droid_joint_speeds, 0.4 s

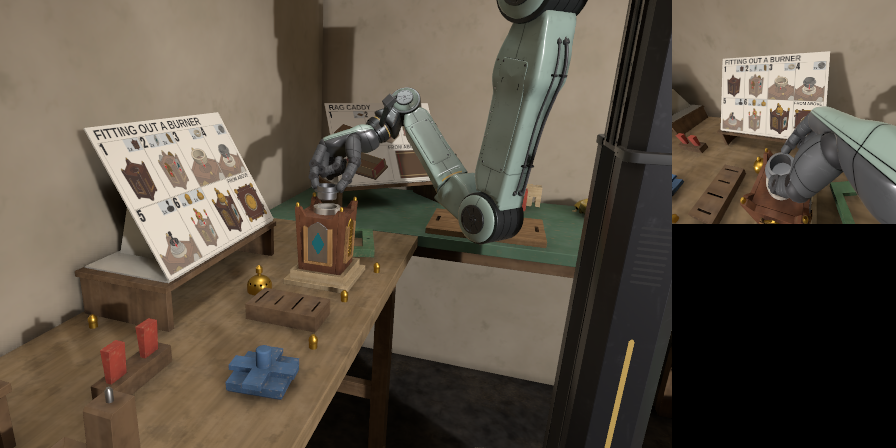R joints 41 2 129 54 -105 3, 467 -65 222, 5 64 -77, 100 -5 2, 23, tips 20 27 149, 19 86 150, 8 54 75, -14 52 67. Torso joints 663. Base. Camera 125 938 455, 29 -91 -30, -95 -31 2

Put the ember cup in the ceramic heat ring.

[0.00, -0.01, 0.00, 0.01, 0.00, 0.00, 0.92, 0.000, -0.010, 0.002, -0.002, 0.010, 0.003, 0.000, 0.000, 0.003, 0.000, -0.003, 0.003, 0.000, 0.000, 0.000, 0.000]
